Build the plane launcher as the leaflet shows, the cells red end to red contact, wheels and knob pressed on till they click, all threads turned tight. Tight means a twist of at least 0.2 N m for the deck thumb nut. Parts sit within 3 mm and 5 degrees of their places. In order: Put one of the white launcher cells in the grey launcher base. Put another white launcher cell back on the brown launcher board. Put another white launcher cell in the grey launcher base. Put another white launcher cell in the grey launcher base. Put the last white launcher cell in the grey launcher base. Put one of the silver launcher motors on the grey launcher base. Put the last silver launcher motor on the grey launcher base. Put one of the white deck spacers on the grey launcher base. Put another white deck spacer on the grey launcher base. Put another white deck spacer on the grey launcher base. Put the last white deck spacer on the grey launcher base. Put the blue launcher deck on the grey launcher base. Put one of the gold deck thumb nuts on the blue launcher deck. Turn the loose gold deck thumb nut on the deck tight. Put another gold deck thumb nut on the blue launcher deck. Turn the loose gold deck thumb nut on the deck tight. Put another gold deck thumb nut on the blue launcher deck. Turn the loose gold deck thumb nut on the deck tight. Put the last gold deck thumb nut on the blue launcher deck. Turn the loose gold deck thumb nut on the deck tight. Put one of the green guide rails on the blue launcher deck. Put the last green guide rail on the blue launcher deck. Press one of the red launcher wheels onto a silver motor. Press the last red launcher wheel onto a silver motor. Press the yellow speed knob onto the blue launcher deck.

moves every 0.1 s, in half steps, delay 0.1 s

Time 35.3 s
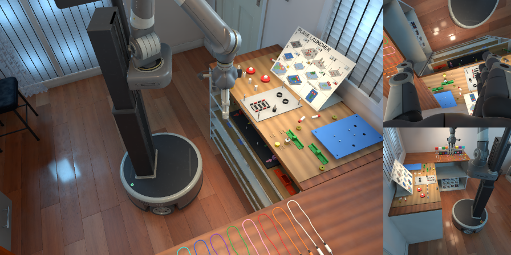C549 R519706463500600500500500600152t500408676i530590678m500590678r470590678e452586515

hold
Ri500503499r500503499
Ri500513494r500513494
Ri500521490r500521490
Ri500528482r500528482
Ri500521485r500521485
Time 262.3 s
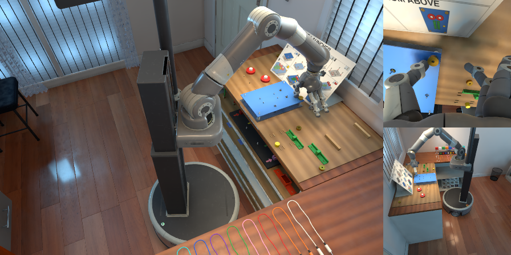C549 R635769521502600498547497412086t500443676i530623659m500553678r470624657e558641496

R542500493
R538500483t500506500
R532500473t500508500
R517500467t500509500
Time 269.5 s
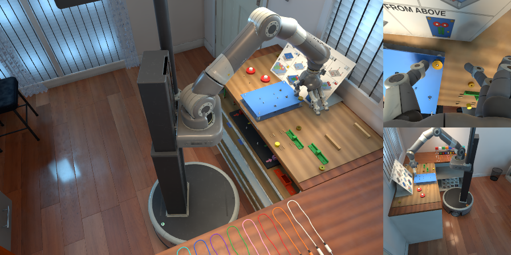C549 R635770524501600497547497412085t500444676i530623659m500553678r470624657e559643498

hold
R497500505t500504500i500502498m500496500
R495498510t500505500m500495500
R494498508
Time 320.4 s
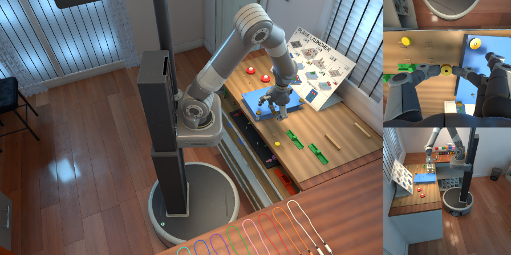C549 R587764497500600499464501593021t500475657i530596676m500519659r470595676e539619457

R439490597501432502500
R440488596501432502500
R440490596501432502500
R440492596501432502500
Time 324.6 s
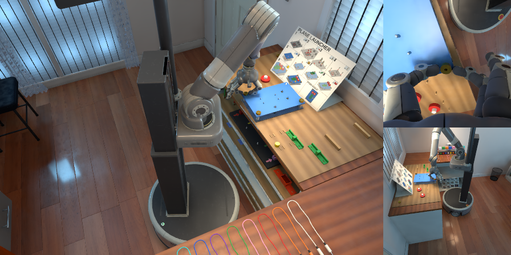C549 R559773543500600500401500510030t500470657i530597675m500524659r470596675e551628480

R494496500t500479517i500516489m500523517r500516489
R494496500i500513490m500516511r500512491
R494498500500500503500i500511491r500509492
R496504501t500490504r500507494
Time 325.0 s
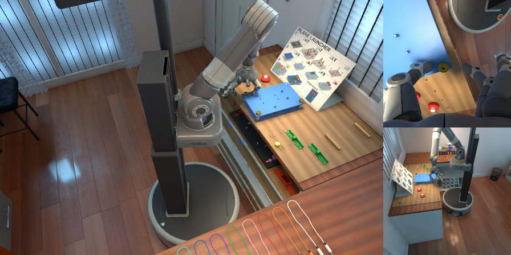C549 R558771543500600500401500510071t500455672i530617663m500549677r470617663e549627480

R497506500t500491501i500504497
R497506500
R494504500t500494498r500505496
R494500500t500495499
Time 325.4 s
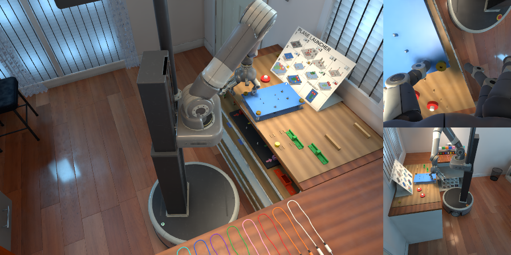C549 R556770544500600499400500510081t500448675i530624657m500552678r470621660e548627480

R494498500
R493498501500500503500t500500501r500501499
R493496501
R493496501501500502500
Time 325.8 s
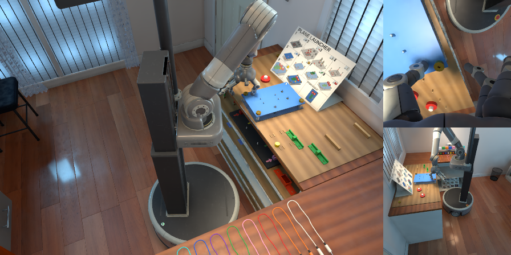C549 R555770544498600499401499510085t500443674i530624657m500552678r470625657e549627479

R493498501t500501501
R493500501t500501501
R487500500
R480500498
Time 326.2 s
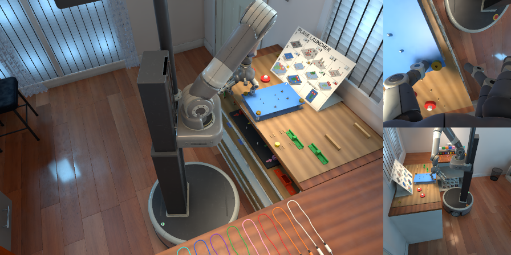C549 R554770544498600500401498510084t500444676i530624657m500552678r470625657e548626479

R474498488
R469500476
R462500474t500506500
R460500484t500509500
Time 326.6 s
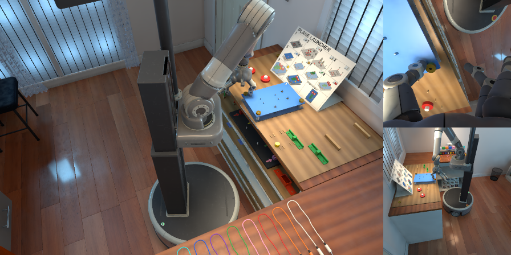C549 R549770541498600500401498510091t500438676i530624657m500552678r470625657e545624479

R466500503t500511500
R476500518t500510500
R492500528
R503500534
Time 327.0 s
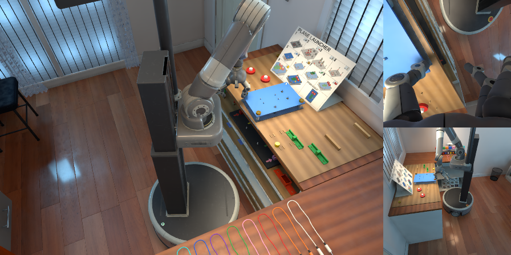C549 R542770541498600500401498511082t500447676i530624657m500552678r470625657e542623480

R517500535
R530500535t500497500
R539500524t500493500
R540502510t500489500
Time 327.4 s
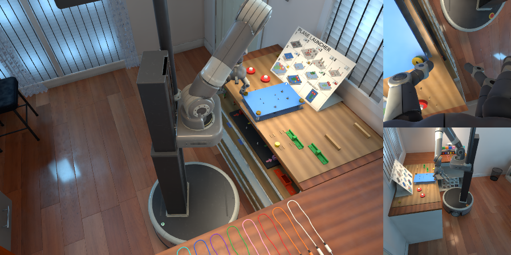C549 R544769548498600500401498510073t500456675i530624657m500552678r470625657e546626484

R534502494t500487500
R525500484t500487500
R512500471t500489500
R499500464
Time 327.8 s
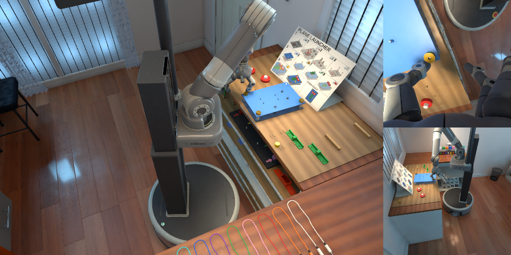C549 R551770549498600500400498509082t500446675i530624657m500552678r470625657e549627482

R484500466
R473500468t500500501
R466500476t500504501
R464500486t500507501
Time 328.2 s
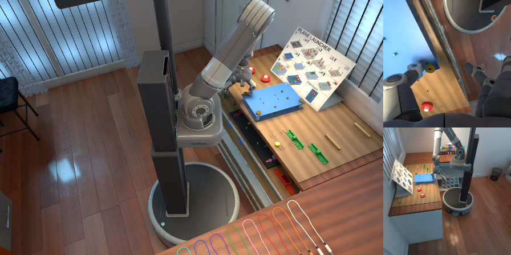C549 R549770541498600500401498510093t500436675i530624657m500552678r470625657e545624479

R467500502t500509501
R475500516t500510500
R489498528t500510500
R503498537t500508500
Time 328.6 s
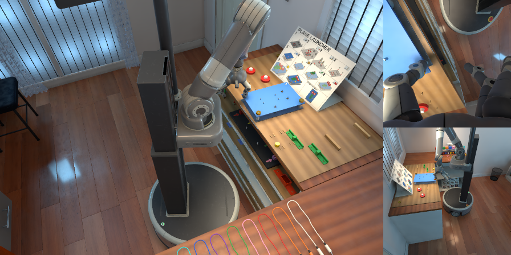C549 R542770540498600500401498511087t500442676i530624657m500552678r470625657e543623480

R519500544
R531500539t500499500
R541500526t500494500
R542502512t500490500
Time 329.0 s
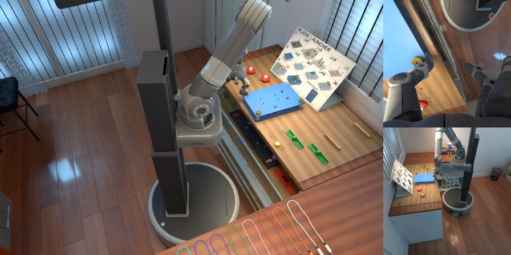C549 R544769548498600500401498511073t500456676i530624657m500552678r470625657e545625484

R536502496t500486500
R527500482t500485500
R512500471t500487500
R497500466
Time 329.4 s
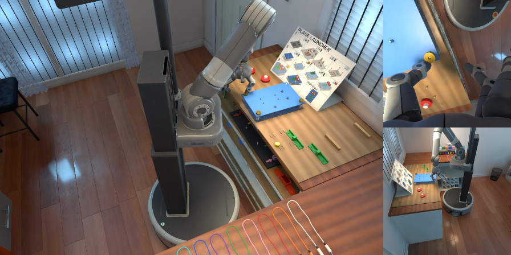C549 R551769549498600500400498509082t500447675i530624657m500552678r470625657e548627482

R484500466
R474500470
R466500476t500503501
R464500486t500506501
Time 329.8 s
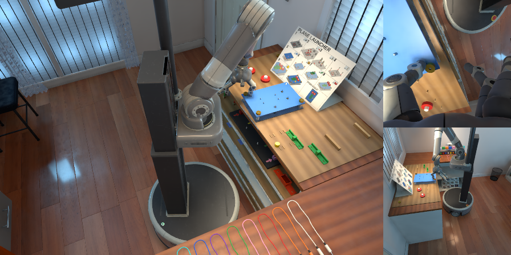C549 R549770541498600500401498510093t500436675i530624657m500552678r470625657e545624479

R469500503t500509501
R476500515t500510501
R491500529t500510500
R504500539t500508500
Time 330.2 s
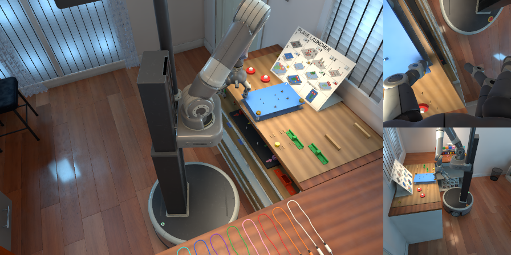C549 R542770540498600500401498511088t500441676i530624657m500552678r470625657e542623480

R519500544t500505500
R531500539501496502500t500499500
R539500527t500493500
R541502515t500489500
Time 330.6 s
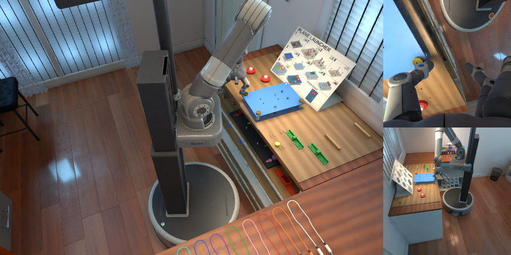C549 R544769548497600499401498511072t500456675i530624657m500552678r470625657e545625483

R537502497t500486501
R530502482t500484501
R522500471t500487500
R517500467t500491500
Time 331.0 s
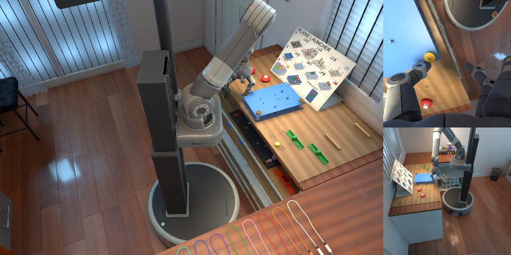C549 R551770548497600500400497509082t500447676i530624657m500552678r470625657e549627482

R510500481t500499500
R505500493t500503500
Rt500505500
hold
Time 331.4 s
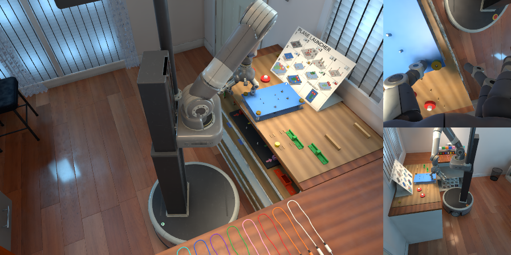C549 R554770544497600500401497510088t500441676i530624657m500552678r470625657e549626479

R497500500t500503500
R489500502
R482500500
R474498488
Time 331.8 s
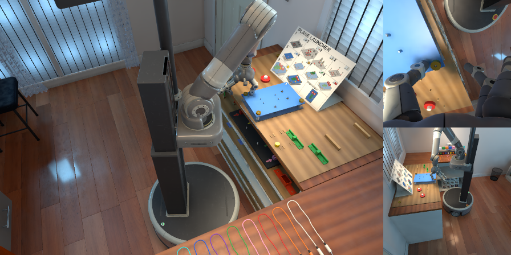C549 R553770544497600500401497510084t500444676i530624657m500552678r470625657e548626479

R469498476
R464500476t500506500
R461500486t500509500
R466500503t500511500
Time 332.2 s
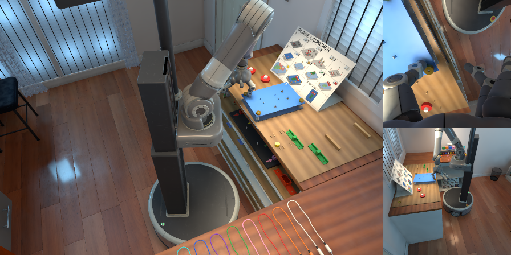C549 R547770540498600500401498510091t500438676i530624657m500552678r470625657e544624478

R475500516t500510500e503504510
R491500526t500508500
R506500534
R517500538t500501500
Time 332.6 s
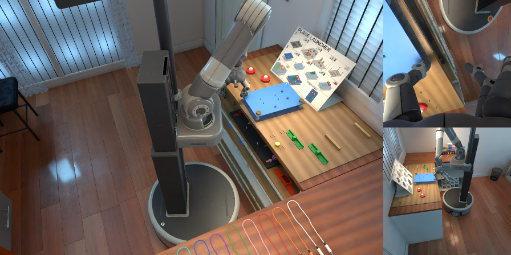C549 R542770542497600500401497511079t500449676i530624657m500552678r470625657e544624480

R528500536t500497500
R536500524t500493500
R539500512t500489501
R536502496t500486501
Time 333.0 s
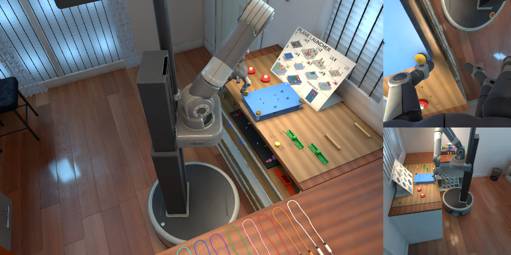C549 R546769549497600500401497510072t500457675i530624657m500552678r470625657e548627483

R527502482t500485501
R512500471t500488500
R499500464t500492500
R486500465
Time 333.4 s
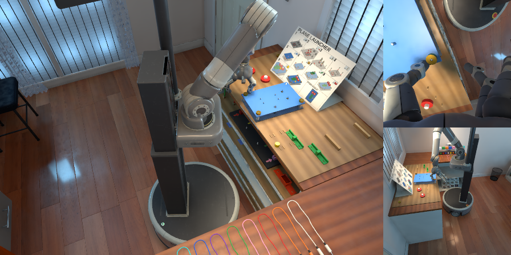C549 R551770547497600500400497509086t500443676i530624657m500552678r470625657e549627481

R476500468t500499500
R466500476t500503500
R464500486t500506500
R470500502t500509500
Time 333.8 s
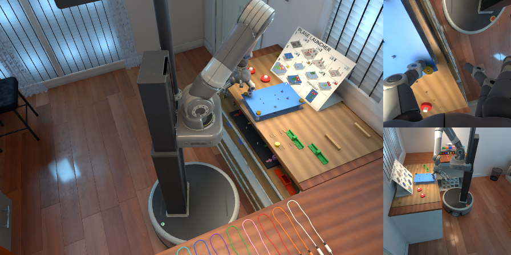C549 R547770540497600500401497510093t500435676i530624657m500552678r470625657e545624478

R476500515t500510500
R488498529t500510500
R504498539t500508500
R520500548t500505500
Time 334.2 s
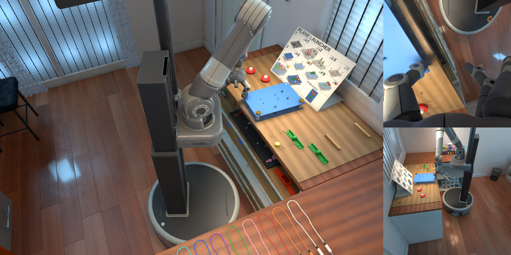C549 R542770541497600499401497512084t500444676i530624657m500552678r470625657e544623480

R533500545
R541500533t500494501
R541502517t500489501
R533502498t500488501
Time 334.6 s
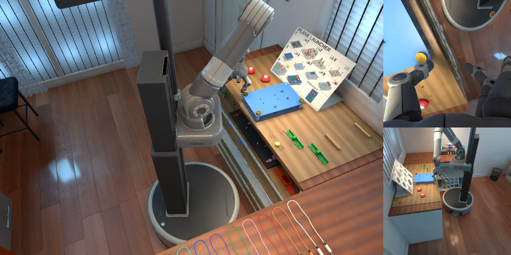C549 R547769550497600500401497510073t500456675i530624657m500552678r470625657e548627484

R524500482t500491500
R518498472
R513498466t500499500
R509500477
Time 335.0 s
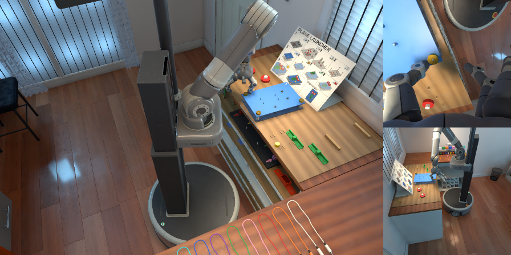C549 R553770547497600500401497510084t500445676i530624657m500552678r470625657e549627480

R503500492t500501500
hold
hold
R506500500t500504500m500496500
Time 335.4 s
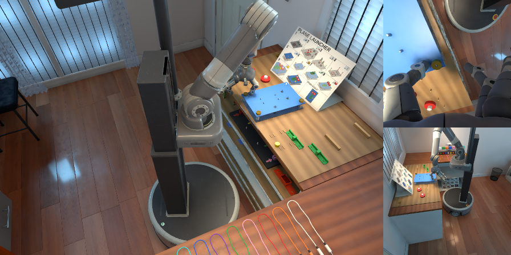C549 R554770544497600500401497510084t500445676i530624657m500552678r470625657e549627478

R510500499t500505500m500495500
R510500499499500498500t500505500m500495500
R507500499t500505499m500495497
R506500500t500505497m500495495
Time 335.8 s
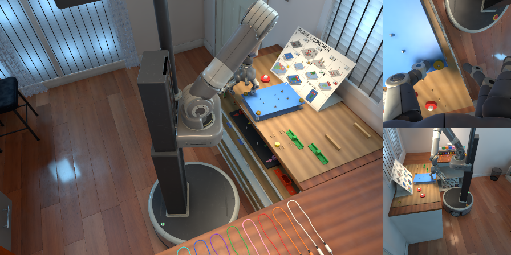C549 R555770544498600499401498510077t500448676i530624657m500548678r470625657e549627478

R507500499t500505496m500494493
R506500498502498499500t500506493m500495493
R504500499500494497500t500505493m500496493
R504502499499486498500t500505492m500496492
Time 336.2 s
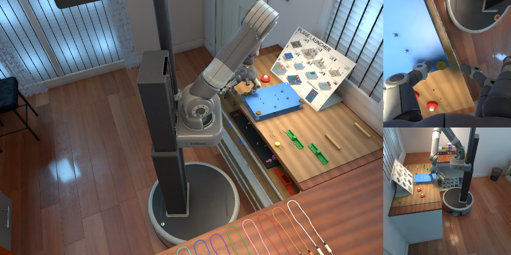C549 R557770544498600500400498509063t500454672i530624657m500541671r470625657e550627478

R506506500500476500500t500504493m500496493
R507510499502470499500m500496494
R506510498502470499500t500502496m500495496
R504508499500472500500t500501497m500496498
